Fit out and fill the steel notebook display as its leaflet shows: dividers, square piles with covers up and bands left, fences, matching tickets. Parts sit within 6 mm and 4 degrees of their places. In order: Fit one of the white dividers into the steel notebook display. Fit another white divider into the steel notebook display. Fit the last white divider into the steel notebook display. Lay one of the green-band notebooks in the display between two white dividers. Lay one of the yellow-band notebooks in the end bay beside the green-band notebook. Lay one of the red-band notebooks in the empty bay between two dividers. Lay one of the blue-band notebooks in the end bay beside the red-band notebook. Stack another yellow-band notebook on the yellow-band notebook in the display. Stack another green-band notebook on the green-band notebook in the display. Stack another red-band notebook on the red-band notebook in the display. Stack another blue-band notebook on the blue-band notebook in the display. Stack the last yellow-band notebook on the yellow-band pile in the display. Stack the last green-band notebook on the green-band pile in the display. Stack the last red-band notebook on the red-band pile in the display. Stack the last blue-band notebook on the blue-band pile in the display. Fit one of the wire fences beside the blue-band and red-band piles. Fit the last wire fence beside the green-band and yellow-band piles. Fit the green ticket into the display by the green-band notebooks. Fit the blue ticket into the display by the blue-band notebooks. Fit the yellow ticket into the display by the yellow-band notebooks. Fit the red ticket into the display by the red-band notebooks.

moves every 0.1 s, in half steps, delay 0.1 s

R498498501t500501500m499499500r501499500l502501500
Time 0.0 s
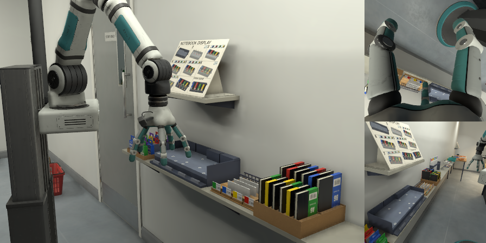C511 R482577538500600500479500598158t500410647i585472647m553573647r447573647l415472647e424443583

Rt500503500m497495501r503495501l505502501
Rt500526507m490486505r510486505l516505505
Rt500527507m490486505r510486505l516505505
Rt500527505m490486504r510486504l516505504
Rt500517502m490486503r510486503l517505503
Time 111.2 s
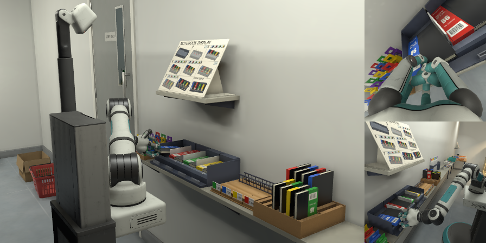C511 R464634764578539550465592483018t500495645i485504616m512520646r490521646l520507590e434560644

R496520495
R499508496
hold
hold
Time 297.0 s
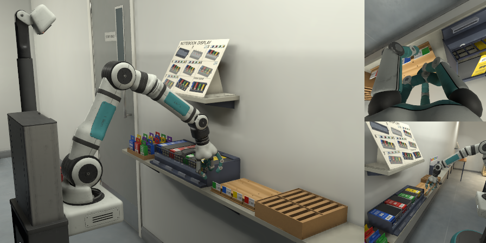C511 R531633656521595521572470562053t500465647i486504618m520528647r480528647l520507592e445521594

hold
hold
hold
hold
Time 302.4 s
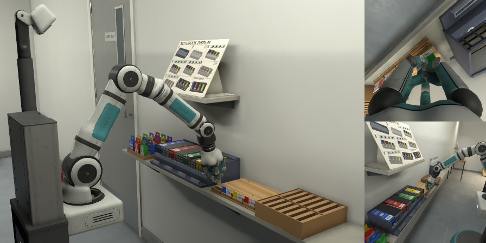C511 R535637657521594527581468549002t500497643i486504618m506510648r494510648l520507592e449523595

R438470522494500500500
R421466537492500500500
R417472552492502500500
R423486574493502498500
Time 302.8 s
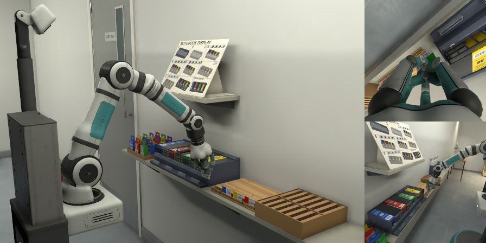C511 R522632663521595522581470551002t500498643i486504618m506510648r494510648l520507592e442520595

R429500587493500496500
R435508595494500493500
R440510596498500492500
R442514597501498489500
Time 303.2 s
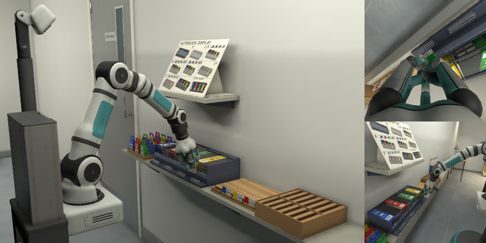C511 R507632683526595517580469552002t500497643i486504618m506510648r494510648l520507592e437520602

R448518596503498489500
R458518587504500491500
R472516570504500491500
R486508539
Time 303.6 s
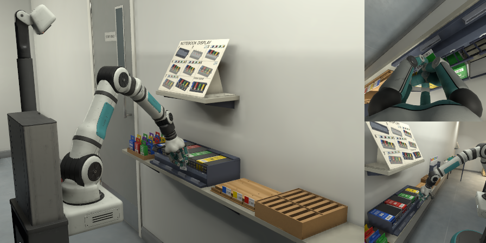C511 R497637703533593518577463552002t500497643i486504618m506510648r494510648l520507592e435525614

R494500510
hold
hold
R501512498499498498500
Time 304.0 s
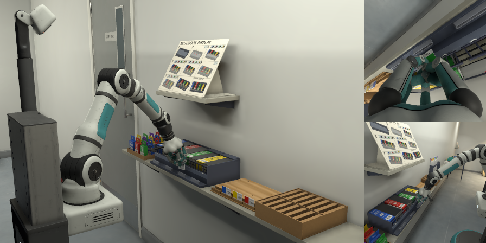C511 R496637707535592518576461552002t500498643i486504618m506510648r494510648l520507592e434527617

R502522499498496499500
R501520498
R501510498
R501504498
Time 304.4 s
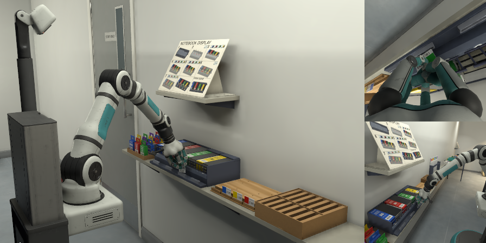C511 R496641707535592518575461554002t500498643i486504618m506510648r494510648l520507592e435528619

R502500501
R501502502
R498502501
R496502501502500499500
